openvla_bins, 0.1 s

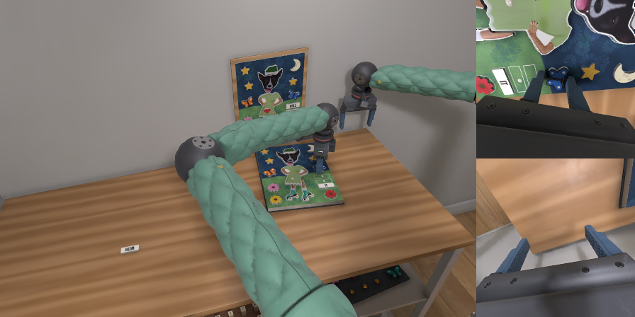R 458 -134 1318, 7 78 63, -99 11 -3, 99. L 292 26 1215, 7 78 63, 24 -62 75, 39. Base. Camera 835, -7 -78 -63

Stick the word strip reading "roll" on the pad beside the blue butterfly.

128 128 128 128 128 128 229 114 128 122 126 111 115 156 128 128 128
